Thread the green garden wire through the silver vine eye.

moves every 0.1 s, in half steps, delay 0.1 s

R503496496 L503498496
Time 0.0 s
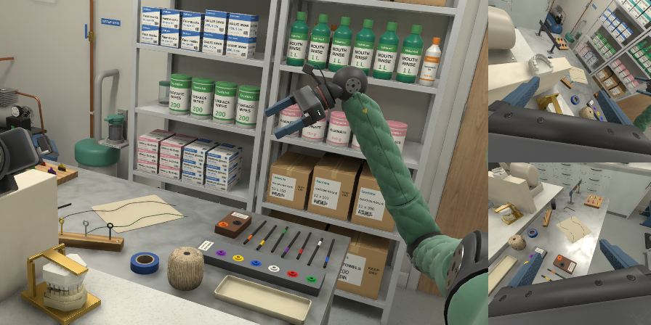C519 R523571537417555496481479596110e639642523 L421565411483539590587462533110e437602250

R503492496 L503494496
R501482496e500482502 L500482498e498490508
R500468498e500468500 L500468498e498474508
R503454496e500456500 L503454496e498462508
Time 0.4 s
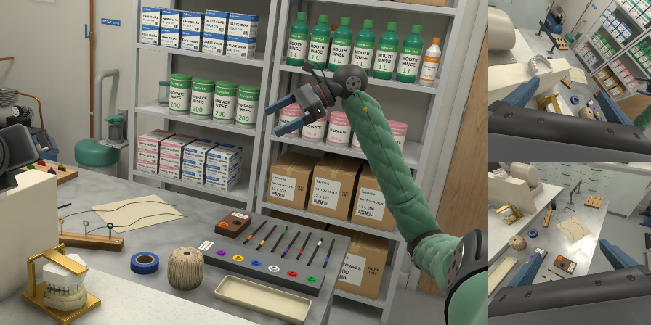C519 R522568537417555496481479596110e639641523 L421563411483539590587462533110e437601250

R503446496e499448504 L503446496e498456510
R503444496e501444506 L503444496e496456511
R500448498e501448504 L501450496e498460510
R500454498e500454502 L501456496e498462508
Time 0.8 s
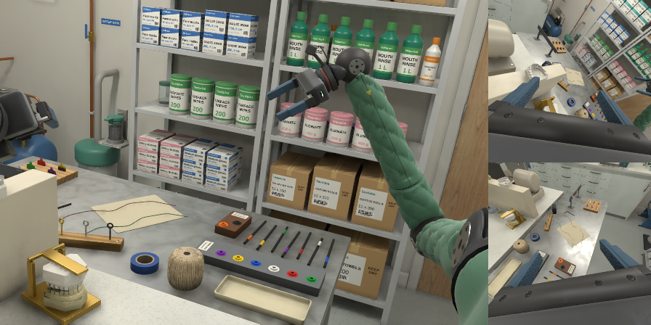C519 R523558537417555496481479596110e640631524 L421552411483539590587462533110e437591251

R501454496e500456500 L500456498e498462508
R503452496e500454500 L502452498e498460510
R503452496e500454502 L503452496e498460508
R503454496e500454502 L503454496e498462508
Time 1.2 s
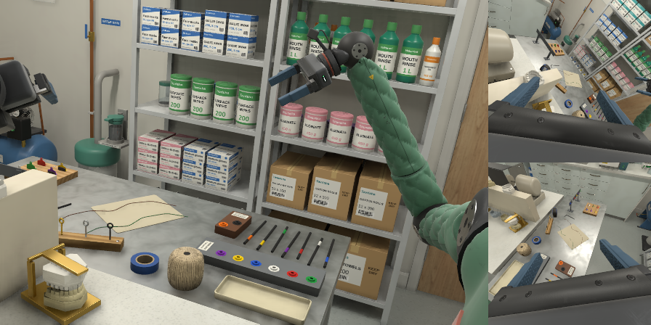C519 R523549537417555496481479596110e640622524 L421543411483539590587462533110e437582251

R501458496e500458500 L501460496e498466508
R501454496e500454500 L501456496e498462508
R501456496e500456500 L501456496e499462506
R503464496e501464496 L503464496e499466506
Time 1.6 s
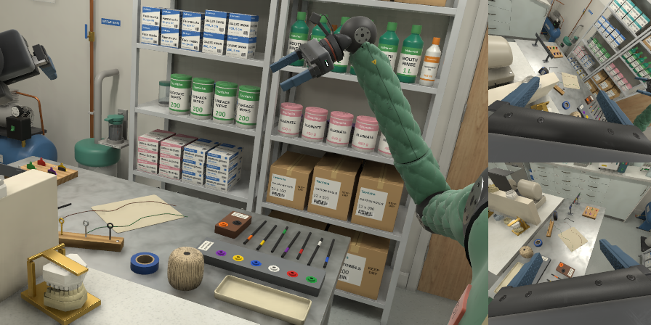C519 R523540537417555496481479596110e639613524 L421534411483539590587462533110e437573250

R503480496 L503482496e499484504
hold
hold
hold
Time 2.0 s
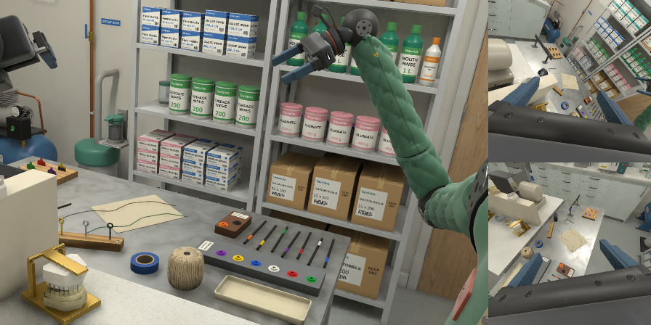C519 R523537537417555496481479596110e640609523 L421532411483539590587462533110e437569250

hold
hold
R501496496
R496498497
